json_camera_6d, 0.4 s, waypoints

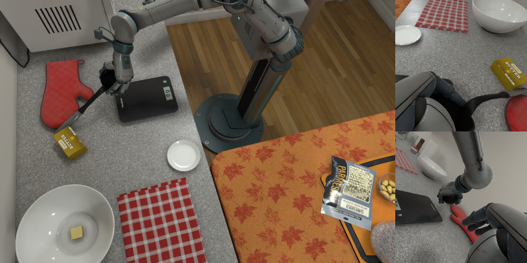R -134 -449 950, -28 64 72, -55 50 -67, 93, tips 15 -10 122, 21 103 119, 4 105 123, -13 105 119, -28 102 98. L -317 -164 876, -74 37 56, -47 -88 -5, 43, tips 15 -21 120, 21 -75 123, 4 -83 123, -13 -78 120, -28 -81 107. Camera 849, 8 -42 -90
{"right": {"position": [-0.134, -0.449, 0.950], "rotation": [0.785, 0.583, -0.209, -0.551, 0.503, -0.666], "gripper": 0.093, "thumb": [0.015, -0.010, 0.122], "index": [0.021, 0.103, 0.119], "middle": [0.004, 0.105, 0.123], "ring": [-0.013, 0.105, 0.119], "little": [-0.028, 0.102, 0.098]}, "left": {"position": [-0.317, -0.164, 0.876], "rotation": [-0.474, 0.303, -0.827, -0.473, -0.880, -0.051], "gripper": 0.043, "thumb": [0.015, -0.021, 0.120], "index": [0.021, -0.075, 0.123], "middle": [0.004, -0.083, 0.123], "ring": [-0.013, -0.078, 0.120], "little": [-0.028, -0.081, 0.107]}}

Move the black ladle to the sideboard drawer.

{"right": {"position": [-0.133, -0.449, 0.949], "rotation": [0.784, 0.584, -0.208, -0.551, 0.502, -0.666], "gripper": 0.093, "thumb": [0.015, -0.010, 0.122], "index": [0.021, 0.103, 0.119], "middle": [0.004, 0.105, 0.123], "ring": [-0.013, 0.105, 0.119], "little": [-0.028, 0.101, 0.098]}, "left": {"position": [-0.280, -0.149, 0.873], "rotation": [-0.474, 0.311, -0.824, -0.483, -0.874, -0.051], "gripper": 0.049, "thumb": [0.016, -0.016, 0.122], "index": [0.021, -0.082, 0.123], "middle": [0.004, -0.079, 0.123], "ring": [-0.012, -0.079, 0.120], "little": [-0.028, -0.081, 0.107]}}
